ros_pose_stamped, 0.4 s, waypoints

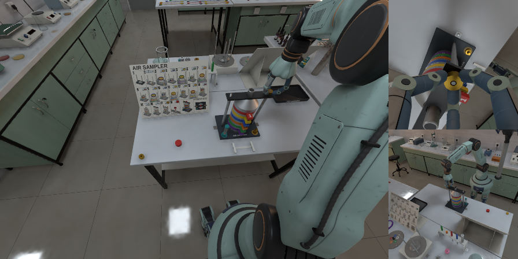R 452 -238 263, 1 1 -100, -98 18 -1, 20, tips 0 -18 146, 15 9 146, -16 9 146. Base. Head -12 56. Camera 43 195 679, 55 -12 -83, -21 -98 0
pose: {position: {x: 0.4521, y: -0.2378, z: 0.2626}, orientation: {x: -0.639, y: 0.769, z: -0.001, w: 0.006}}
gripper: {position: 0.0197}
thumb: {thumb_x: 0.0000, thumb_y: -0.0178, thumb_z: 0.1455}
index: {index_x: 0.0154, index_y: 0.0087, index_z: 0.1461}
middle: {middle_x: -0.0157, middle_y: 0.0089, middle_z: 0.1457}
base: {forward: 0.0000, left: 0.0000, turn_left: 0.000}
head: {pan: -0.210, tilt: 0.977}

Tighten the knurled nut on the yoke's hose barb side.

pose: {position: {x: 0.4518, y: -0.2387, z: 0.2644}, orientation: {x: -0.679, y: 0.734, z: -0.004, w: 0.002}}
gripper: {position: 0.0287}
thumb: {thumb_x: 0.0000, thumb_y: -0.0240, thumb_z: 0.1459}
index: {index_x: 0.0204, index_y: 0.0111, index_z: 0.1466}
middle: {middle_x: -0.0206, middle_y: 0.0115, middle_z: 0.1461}
base: {forward: 0.0000, left: -0.0001, turn_left: 0.000}
